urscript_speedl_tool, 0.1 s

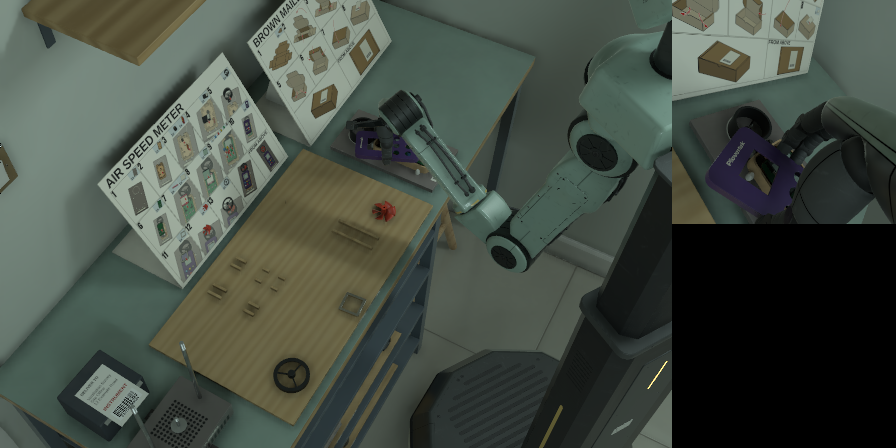R 100 1423 1256, -1 100 0, 8 1 100, 69, tips 20 12 149, 31 100 150, 8 101 150, -13 51 68. Base. Camera 2288, -1 81 59, 100 1 0

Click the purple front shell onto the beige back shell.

speedl(in_tool([-0.099, 0.113, 0.009, 0.04, 0.00, 1.25]), a=5)
rq_move(134)
set_thumb([0.000, 0.000, 0.000])
set_index([0.000, 0.000, 0.000])
set_middle([0.000, 0.000, 0.000])
set_ring([0.000, 0.000, 0.000])
set_base([0.000, 0.000, 0.00])
